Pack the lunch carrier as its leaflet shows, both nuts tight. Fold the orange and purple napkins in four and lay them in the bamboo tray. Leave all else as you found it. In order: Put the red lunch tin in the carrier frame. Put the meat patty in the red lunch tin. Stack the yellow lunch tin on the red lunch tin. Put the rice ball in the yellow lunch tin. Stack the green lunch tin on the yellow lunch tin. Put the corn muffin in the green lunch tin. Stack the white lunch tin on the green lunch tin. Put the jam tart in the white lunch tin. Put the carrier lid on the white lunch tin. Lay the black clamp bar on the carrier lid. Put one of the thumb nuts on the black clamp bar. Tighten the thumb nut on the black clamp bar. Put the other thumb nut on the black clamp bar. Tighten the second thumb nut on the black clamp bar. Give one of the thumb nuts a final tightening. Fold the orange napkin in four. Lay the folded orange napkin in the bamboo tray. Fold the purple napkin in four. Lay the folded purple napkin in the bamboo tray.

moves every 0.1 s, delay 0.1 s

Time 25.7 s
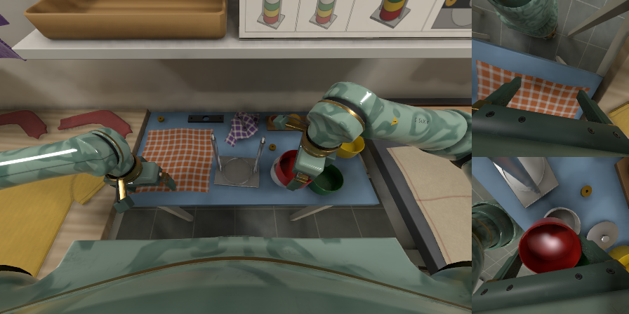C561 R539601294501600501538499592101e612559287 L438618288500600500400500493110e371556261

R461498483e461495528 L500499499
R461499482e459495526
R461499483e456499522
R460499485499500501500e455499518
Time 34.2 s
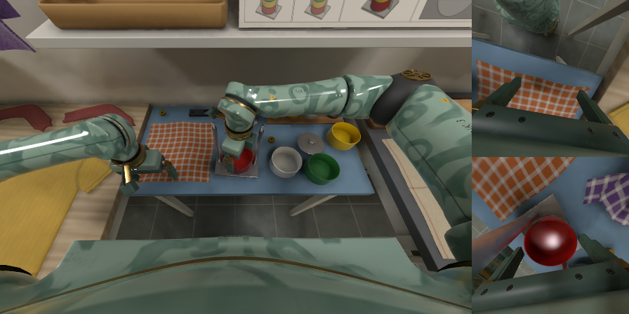C561 R502613313499600500539500592110e574551308 L438618297500600500400500493110e373557265

R500474498
R500475495
R499481487
R497491475
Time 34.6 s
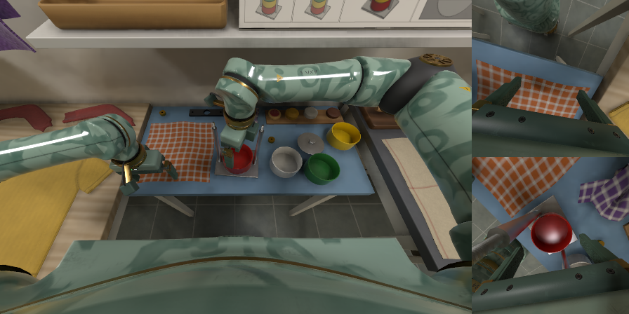C561 R502603313499600500539500592110e575545309 L438619297500600500400500493110e373557265

R497497466
R497499464
R498500468
R498500475
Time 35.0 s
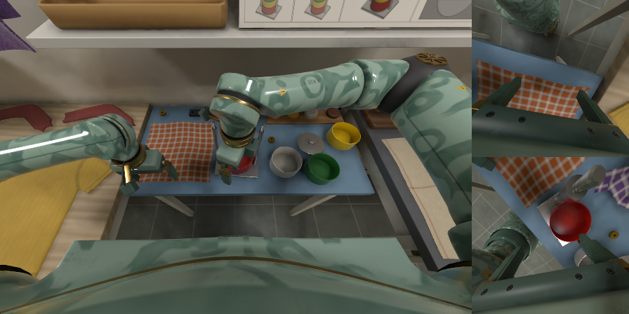C561 R501600298499600500539500592110e573545310 L438619297500600500400500493110e373557265

R499500485
R500500494
hold
hold
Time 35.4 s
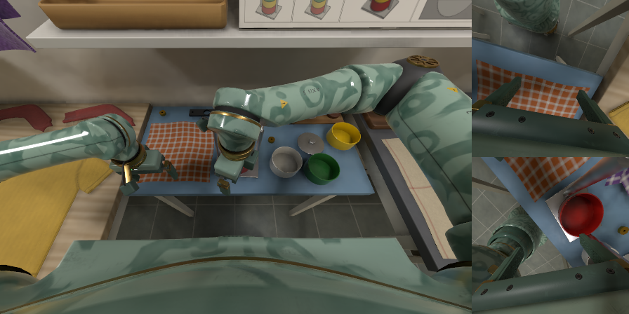C561 R501600292499600500539500592110e571546310 L438619297500600500400500493110e373557265

R509500500500500500496
R521501501
R532501503500500500496
R540502506e542500489
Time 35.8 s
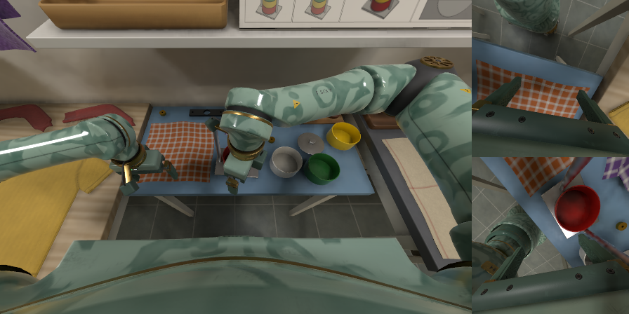C561 R507601293499600500539500592102e576546309 L438619297500600500400500493110e373557265

R544504510500500499496e547500484
R545507515
R544508519500500499496
R543509521500499500500
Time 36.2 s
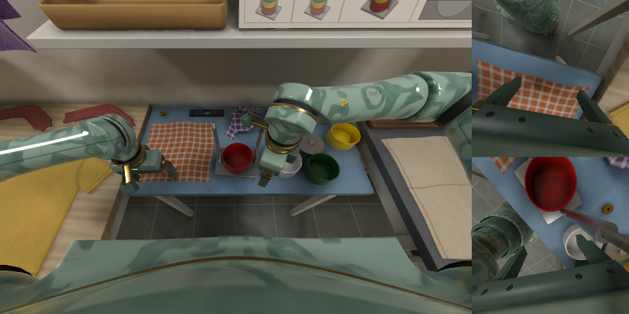C561 R526603299500600500539500592094e596545302 L438619297500600500400500493110e373557265

R543508524500497500496
R543507525501495499500
R543506525501493499496
R543506525501492499500
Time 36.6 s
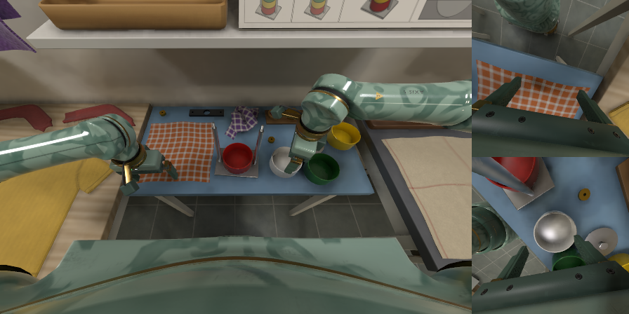C561 R545607309500600500533500594086e613543291 L438619297500600500400500493110e373557265

R543507525501493499496
R542506525501493499500
R541506525502493499496
R541506525502493500500
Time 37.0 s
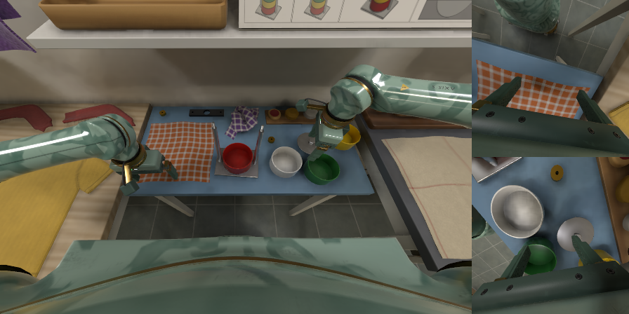C561 R564610321500600501522499597078e622541282 L438619297500600500400500493110e373557265

R539505527501493500496
R535504530501493499500
R531502533502493499500
R528501535502494499500
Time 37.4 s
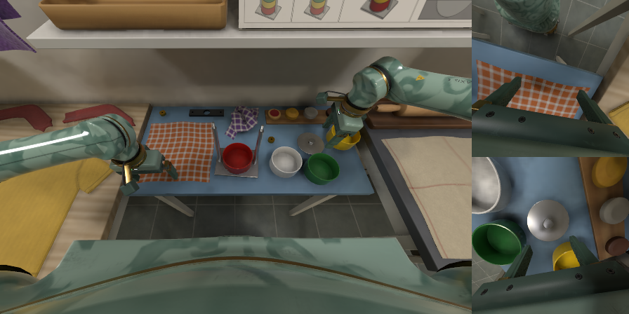C561 R581613334500600503512497599074e625540277 L438619297500600500400500493110e373557265

R526501535502494499500
R525501535502494499500
R524502536502495500497
R521503536502495500497
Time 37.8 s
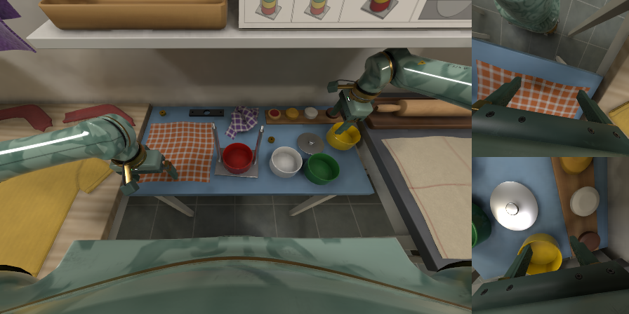C561 R593614349500600505503495600074e622541282 L438619297500600500400500493110e373557265

R516504531
R511504527
R508505526
R506507524
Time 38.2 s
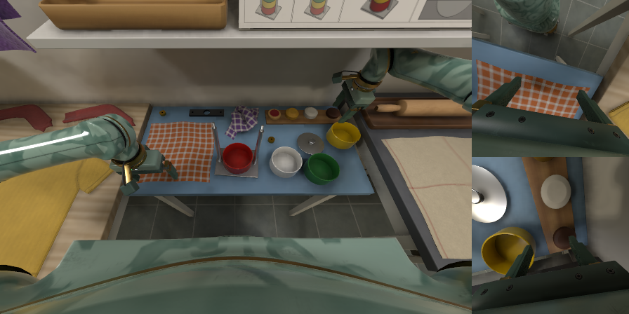C561 R600615363500600506499494600071e615543290 L438619297500600500400500493110e373557265

R505508520
R503506514
R501502507
hold
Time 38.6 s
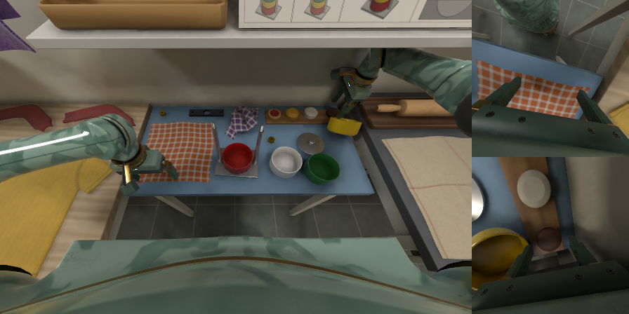C561 R602618371500600506499494600071e605545297 L438619297500600500400500493110e373557265

hold
hold
hold
hold
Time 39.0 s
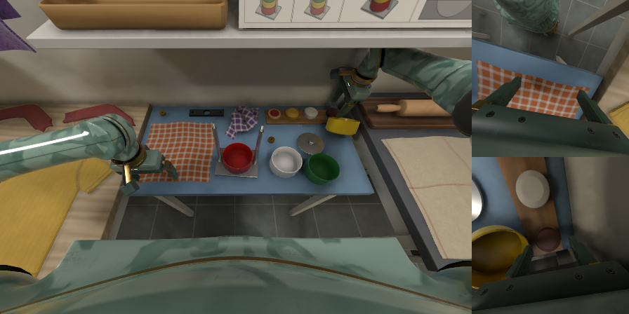C561 R602618371501600506499494600071e605545297 L438619297500600500400500493110e373557265

hold
R499501500
hold
hold
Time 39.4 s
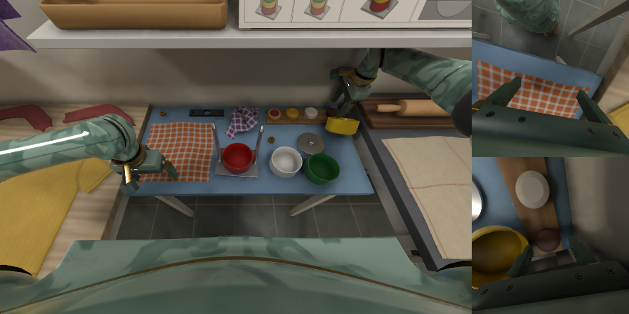C561 R602618371501600506499494600071e605545297 L438619297500600500400500493110e373557265

R500500499
hold
hold
R500499498
R500498497
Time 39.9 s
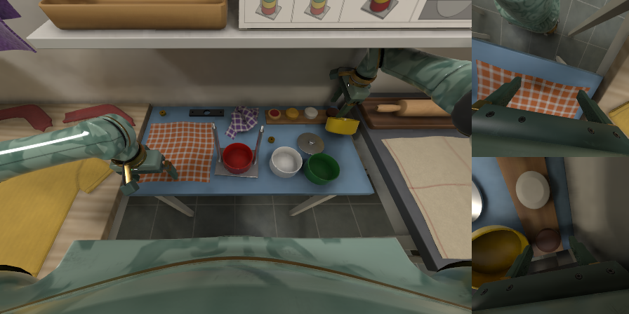C561 R602618371501600506499494600071e605545297 L438619297500600500400500493110e373557265

R500498497
R500498496
R500498496
R500498496
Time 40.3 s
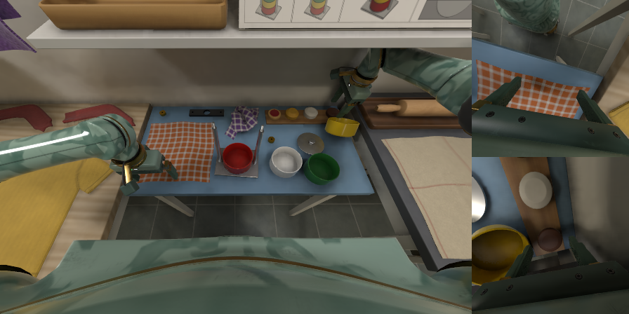C561 R602617370501600506499494600071e607545296 L438619297500600500400500493110e373557265

R500499496
R500499496
R500499496
R499499496
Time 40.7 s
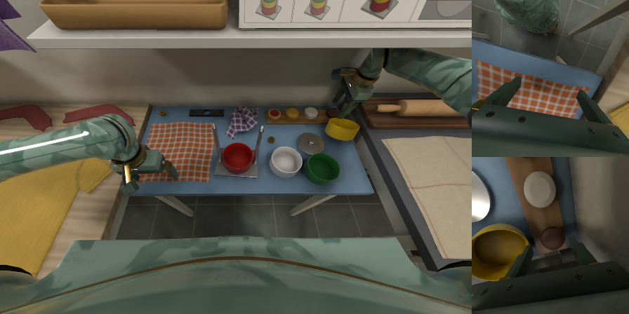C561 R602616368501600506499494600071e609544295 L438619297500600500400500493110e373557265

R499499496
R500499496
R500499496
R500500496
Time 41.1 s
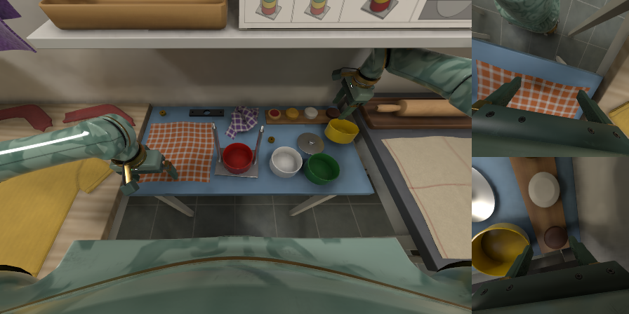C561 R601616367501600506499494600071e611543293 L438619297500600500400500493110e373557265

R500500496
R500500496
R500500496
R500498497
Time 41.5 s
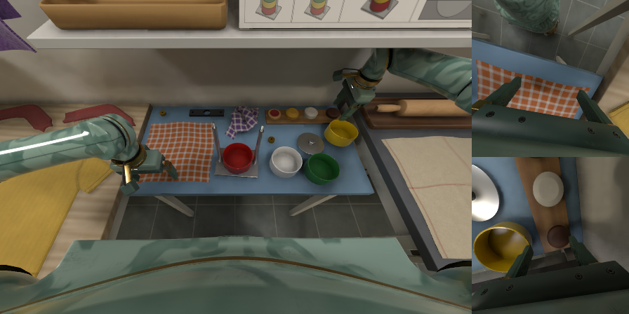C561 R601615365500600506499494600071e612543292 L438619297500600500400500493110e373557265

R500496498
R500494499
R500494499
R500495499
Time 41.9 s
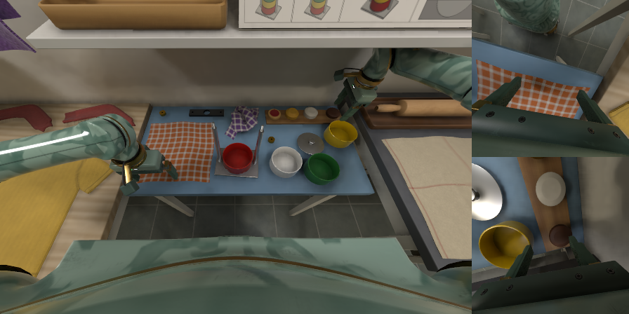C561 R601614363500600506499494600071e614542290 L438619297500600500400500493110e373557265

hold
hold
hold
R500500503
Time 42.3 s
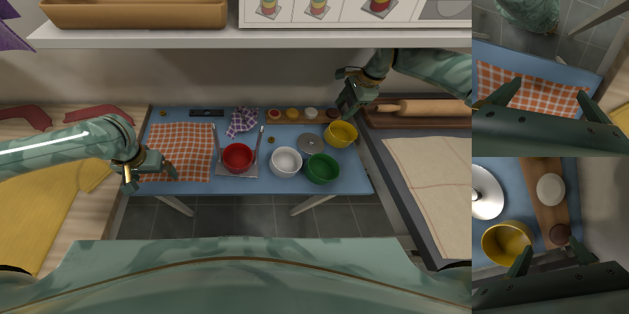C561 R601613363500600506499494600071e614541290 L438619297500600500400500493110e373557265

R501501507
R501502510
R501503512
R501507511
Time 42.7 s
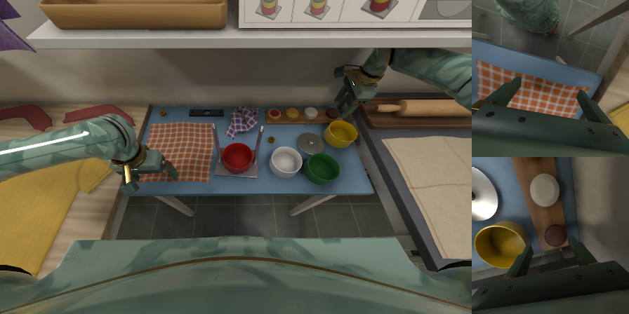C561 R601613367500600506499494600071e611542293 L438619297500600500400500493110e373557265

R501511507
R501513503
R501513501501500500500
R500514500
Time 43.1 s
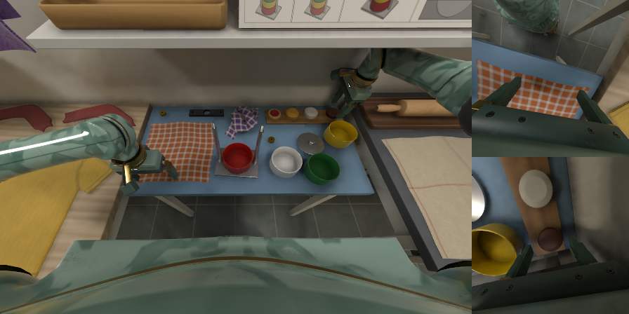C561 R602618370500600506499494600071e606545296 L438619297500600500400500493110e373557265

R500514501
R500511500
R500507500
R499503500
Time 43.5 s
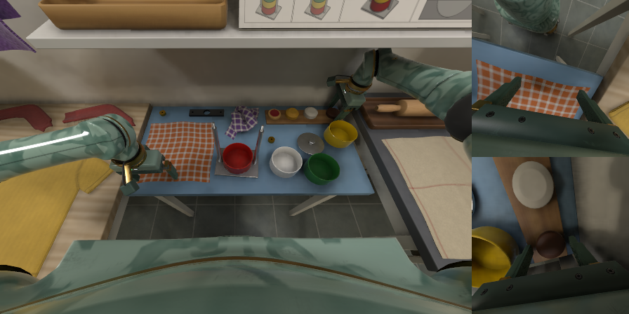C561 R602624370500600507499493600071e605549296 L438619297500600500400500493110e373557265

hold
hold
R500501500500500500497
hold
